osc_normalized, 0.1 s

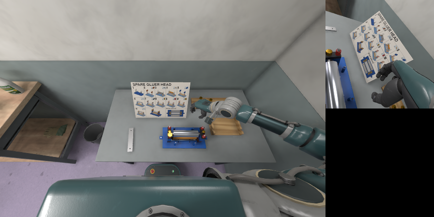R 422 -212 208, 1 0 -100, 78 62 1, 38, tips 15 20 125, 24 73 125, 6 73 125, -10 40 66, -22 39 60. Base. Head 0 60. Camera 112 -6 796, 51 0 -86, 0 -100 0

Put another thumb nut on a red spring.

[0.014, -0.001, -0.006, 0.000, 0.000, 0.000, 0.21, 0.000, 0.000, 0.000, 0.000, 0.000, 0.000, 0.000, 0.000, 0.000, 0.000, 0.000, 0.000, 0.000, 0.000, 0.000, 0.102, 0.000, 0.000, 0.000, 0.000]
